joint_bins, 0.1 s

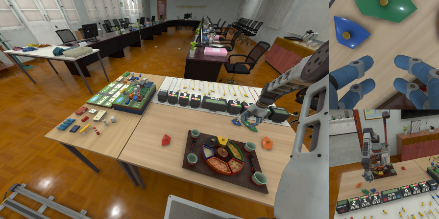R joints 18 55 78 0 48 116, 870 -209 104, -1 1 -100, -70 -71 1, 27, tips 18 -22 147, 18 22 147, -18 21 147, -18 -21 146. Torso joints 496. Base. Head 15 42. Camera 246 212 674, 71 19 -67, 26 -97 0

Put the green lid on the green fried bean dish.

130 141 105 127 139 138 55 128 128 128 128 128 128 128 128 128 128 128 128 128 128 128 128 128 128
